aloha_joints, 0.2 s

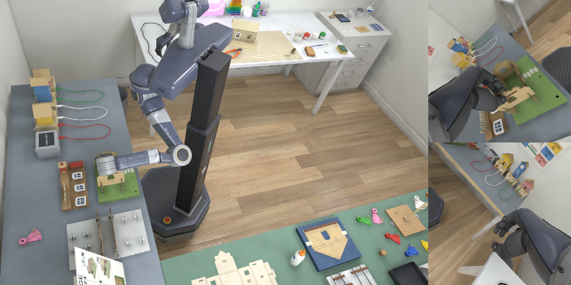R joints 86 71 -87 66 111 -83 -87, 408 -456 937, 1 6 -100, 44 89 6, 17, tips 15 31 124, 24 63 126, 6 63 125, -10 40 66, -21 40 59. L joints -25 -51 92 103 91 -104 -93, 110 431 928, 3 -2 -100, -71 71 -3, 0, tips 15 -40 124, 24 -54 125, 6 -54 125, -10 -43 56, -22 -42 51. Torso joints 638. Base. Camera -506 1072 2147, 19 -65 -74, -88 -45 17
[-0.429, -0.890, 1.610, 1.792, 1.597, -1.823, -1.630, 0.00, 0.015, -0.040, 0.124, 0.024, -0.054, 0.125, 0.006, -0.054, 0.125, -0.010, -0.043, 0.056, -0.022, -0.042, 0.051, 1.499, 1.232, -1.516, 1.152, 1.946, -1.440, -1.526, 0.17, 0.015, 0.031, 0.124, 0.024, 0.063, 0.126, 0.006, 0.063, 0.125, -0.010, 0.040, 0.066, -0.021, 0.040, 0.059, 0.638, 0.000, 0.000, 0.000]

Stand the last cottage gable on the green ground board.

[-0.425, -0.880, 1.596, 1.784, 1.582, -1.813, -1.642, 0.00, 0.016, -0.049, 0.121, 0.023, -0.050, 0.124, 0.006, -0.050, 0.123, -0.010, -0.042, 0.056, -0.022, -0.041, 0.051, 1.499, 1.232, -1.516, 1.152, 1.946, -1.440, -1.526, 0.18, 0.015, 0.031, 0.124, 0.024, 0.063, 0.126, 0.006, 0.063, 0.125, -0.010, 0.041, 0.065, -0.021, 0.040, 0.058, 0.638, 0.000, 0.000, 0.000]
